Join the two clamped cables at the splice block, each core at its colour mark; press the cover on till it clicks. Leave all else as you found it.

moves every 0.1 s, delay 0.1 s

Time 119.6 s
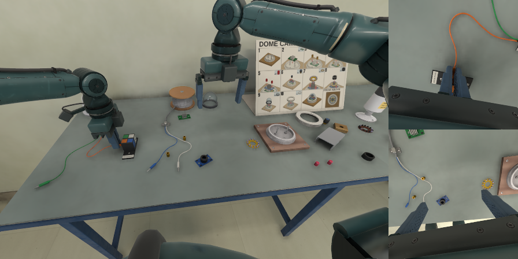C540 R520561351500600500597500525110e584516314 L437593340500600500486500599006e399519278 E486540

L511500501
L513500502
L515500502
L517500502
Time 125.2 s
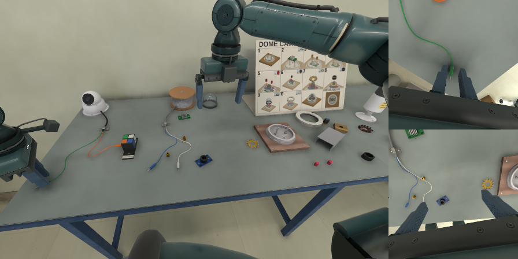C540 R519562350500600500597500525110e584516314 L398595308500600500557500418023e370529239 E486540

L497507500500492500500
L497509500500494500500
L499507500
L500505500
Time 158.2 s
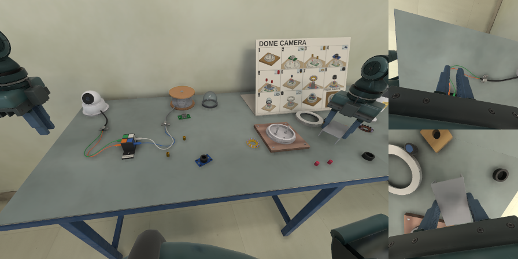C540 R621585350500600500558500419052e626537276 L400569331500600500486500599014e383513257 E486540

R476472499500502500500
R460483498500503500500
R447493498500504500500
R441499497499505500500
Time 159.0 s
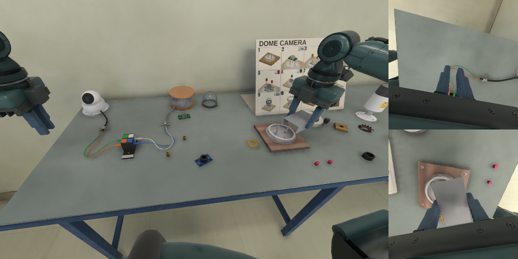C540 R578577348500600500548500412052e620532288 L400569331500600500486500599014e383513257 E486540

R440500497500505500500e479490527
R438499497500505500500e475490529
R439500497500505501500e472490529
R440501497500505501500e468491529
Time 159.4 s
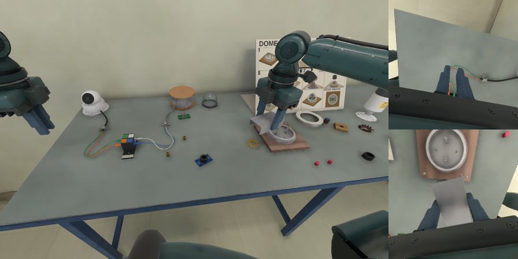C540 R551577347500600500541500409052e609527300 L400569331500600500486500599014e383513257 E486540

R440500497500505500500e463490529
R439500497500504500500
R439500496500504501500
R439500496501505501500
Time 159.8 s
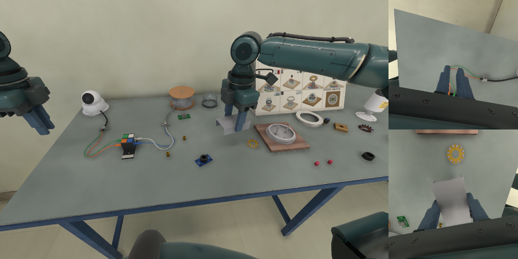C540 R524577345500600500535499406052e591524313 L400569331500600500486500599014e383513257 E486540

R439500497501505500500
R439500497500505500500e448493516
R439500497500505501500e447494512
R440499497502505501500e447496508
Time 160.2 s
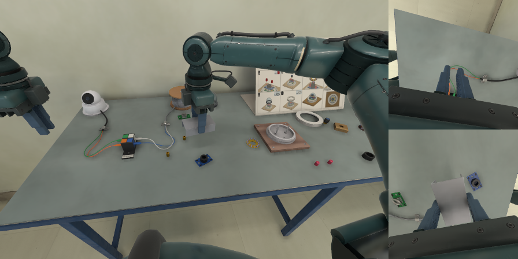C540 R497577344501600500527500404052e568521320 L400569331500600500486500599014e383513257 E486540

R440500497504504501500e446498504
R439500498504504501500e443500500
R439500498504505501500e443500495
R441500498505505502500e444501491
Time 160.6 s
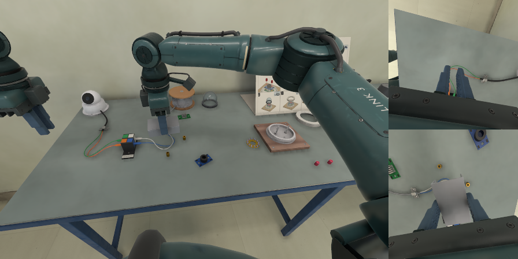C540 R471577343500600505520505402052e542521320 L400569331500600500486500599014e383513257 E486540

R444501498505504502500e446503487
R453502499504503501500e453505485
R464504499504503501500e464504486
R477509500505502501500
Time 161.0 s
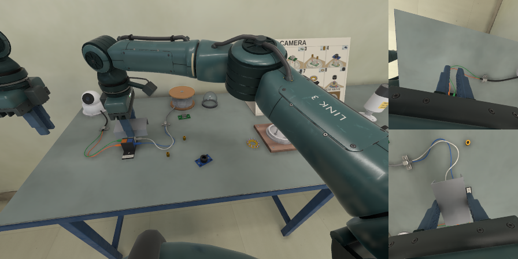C540 R449578342499599511515511402052e521523314 L400569331500600500486500599014e383513257 E486540

R486512502505501501500
R494514502
R498514501
R500509500
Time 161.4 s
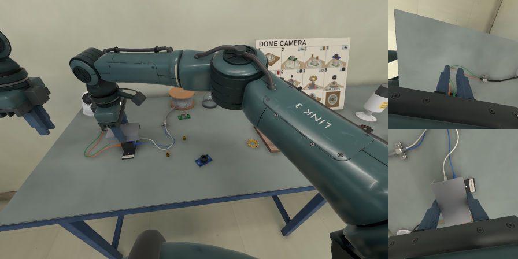C540 R446584343498599516514516402052e518526313 L400569331500600500486500599014e383513257 E486540

hold
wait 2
R500501500
R501503500
R501505501
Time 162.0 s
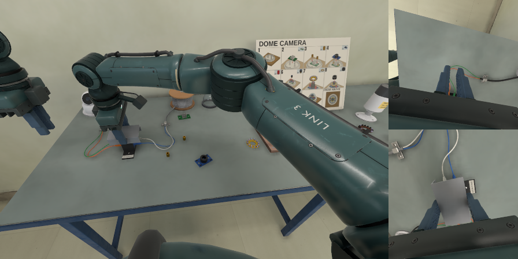C540 R446585342498599516514516402052e518527313 L400569331500600500486500599014e383513257 E486540

R500505502
R499503503
R499502504
R500502504
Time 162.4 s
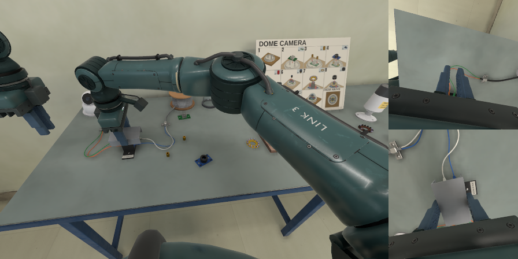C540 R446587343498599515514516402052e518528313 L400569331500600500486500599014e383513257 E486540

R500503502498500500500
R500504502496500500500
R500505502494500499500
R500505501493500499500
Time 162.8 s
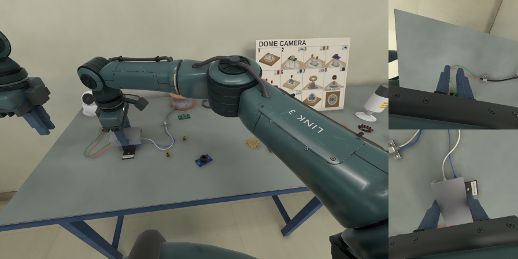C540 R446588344499599510514510401052e516530312 L400569331500600500486500599014e383513257 E486540

R500506500493500499500
R500506500494500499500
R500505499496500500500
R500505499
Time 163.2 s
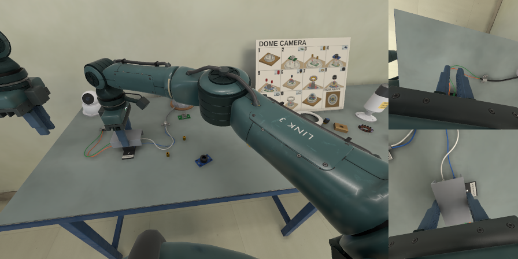C540 R446591344500600501514501401052e512533310 L400569331500600500486500599014e383513257 E486540

R500505500
R500505500
R500505500
R500505500
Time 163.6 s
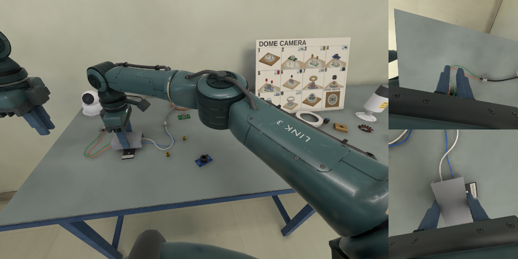C540 R446593344500600500514500401052e513535310 L400569331500600500486500599014e383513257 E486540

R500506500
R500508500
R500510500
R500513500
R501515500
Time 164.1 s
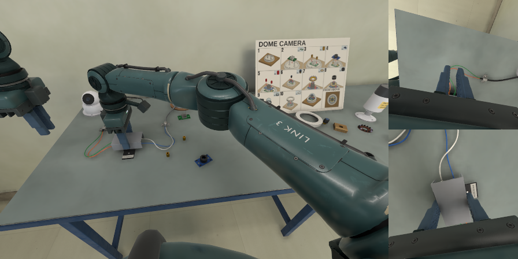C540 R445593344499600501514501401052e512535311 L400569331500600500486500599014e382513258 E486540

R500515499
hold
R500516499
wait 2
R500510499
R500506499
R500502499
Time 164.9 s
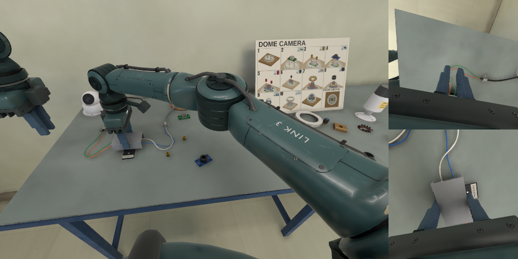C540 R445593344500600501514501401052e513535311 L400569331500600500486500599014e383513258 E486540

R500500499
R500499499
hold
hold
R500500499499500500522
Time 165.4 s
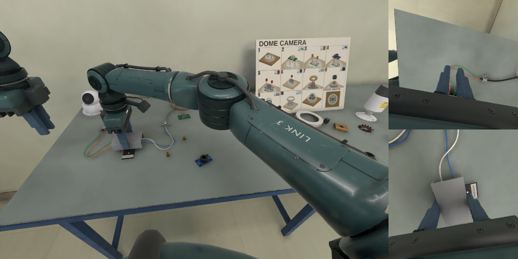C540 R446593344500600501514501401052e513535311 L400569331500600500486500599014e383513257 E486540

hold
hold
R501500500
hold
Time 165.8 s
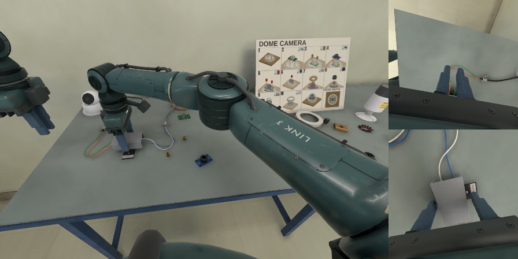C540 R445593344499600500514500401074e513535311 L400569331500600500486500599014e383513257 E486540

R500498501
R500491500
R501483500
R505473501e504482501
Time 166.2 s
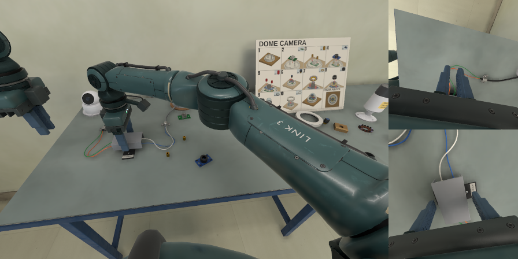C540 R446590344500600500514500401074e513533311 L400569331500600500486500599014e383513257 E486540

R510466501
R517465502
R521469503
R518477503
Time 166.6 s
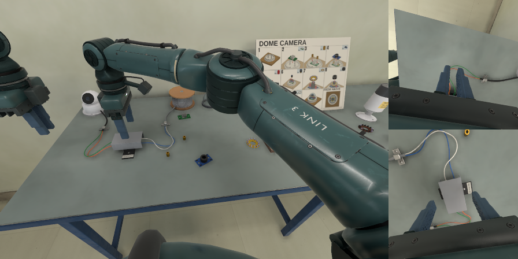C540 R451576345499600500513500401074e520524313 L400569331500600500486500599014e383513257 E486540

R512485502
R505493500500500499500
R501498500
R500500500
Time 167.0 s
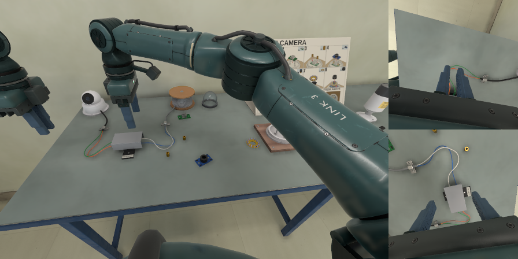C540 R455570345500600500514500401074e523522314 L400569331500600500486500599014e383513257 E486540

hold
hold
hold
hold
